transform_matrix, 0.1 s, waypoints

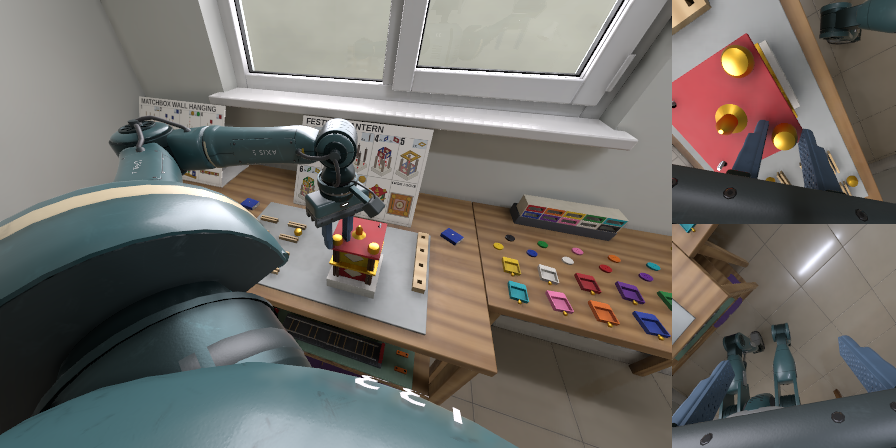R 361 -208 382, 0 0 -100, 0 -100 0, 110. L 325 328 166, 0 -1 -100, -98 20 0, 33. Base. Head 48 42. Camera 85 63 530, 49 56 -67, 75 -66 0
right matrix: 1.000 0.000 0.000 0.361 0.000 -1.000 0.000 -0.208 0.000 0.000 -1.000 0.382; gripper: 0.110
left matrix: -0.196 -0.981 0.004 0.325 -0.981 0.196 -0.005 0.328 0.004 -0.005 -1.000 0.166; gripper: 0.033
base: 0.000 0.000 0.000
head: 0.845 0.732

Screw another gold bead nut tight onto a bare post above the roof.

right matrix: 1.000 0.000 0.000 0.361 0.000 -1.000 0.000 -0.208 0.000 0.000 -1.000 0.381
left matrix: 0.505 -0.863 0.003 0.325 -0.863 -0.505 -0.006 0.329 0.007 0.000 -1.000 0.166
head: 0.838 0.732
